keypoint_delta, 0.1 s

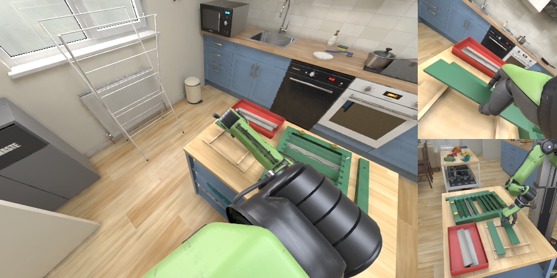R 153 578 495, 4 100 3, 71 -5 71, 26, tips 15 19 124, 15 75 125, 7 44 63, -10 42 56. Base. Head -35 52. Camera 675, 0 79 62, 100 0 0

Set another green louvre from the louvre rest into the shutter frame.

R500496499510500511490501490t501512498i501488498m500500500r500500500 B500500500 E500500
